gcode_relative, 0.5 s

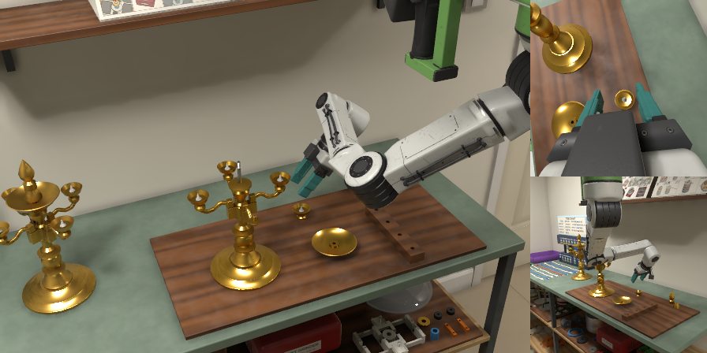R 787 296 123, 7 61 -79, 99 -11 0, 60. Base. Camera -475 847 1035, 79 -28 -54, -36 -93 -4

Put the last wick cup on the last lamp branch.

G91 G1 X4.2 Y-22.0 Z-28.1 A0.1 B0.1 C5.0 S60.1
